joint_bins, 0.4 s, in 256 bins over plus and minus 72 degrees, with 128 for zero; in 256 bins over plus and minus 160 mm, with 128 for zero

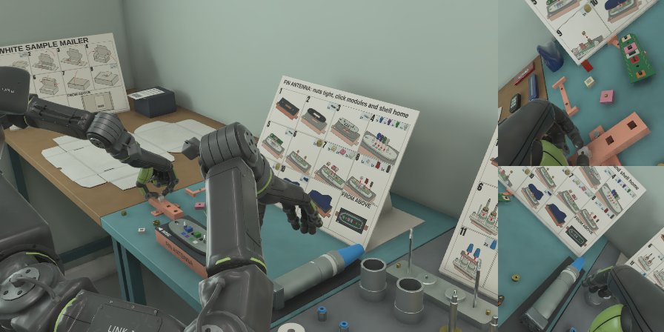R joints 109 72 -73 121 -90 88 -139, 409 -274 153, 0 1 -100, 98 18 1, 96, tips 15 -12 123, 21 106 124, 4 106 125, -13 107 122, -28 104 102. L joints 127 61 -122 126 70 -64 70, 454 233 27, 0 0 -100, -100 0 0, 1, tips 17 -34 107, 19 -56 108, 6 -43 69, -9 -40 61, -21 -40 55. Torso joints 230. Base. Camera -93 -928 641, 53 75 -40, 80 -59 -6

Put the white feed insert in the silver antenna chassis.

128 128 128 128 128 128 128 255 128 128 128 128 128 128 128 128 128 128 128 128 128 128 128 131 128 131 127 134 125 125 0 129 128 127 128 128 128 128 128 124 127 127 125 128 127 126 128 128 128 128
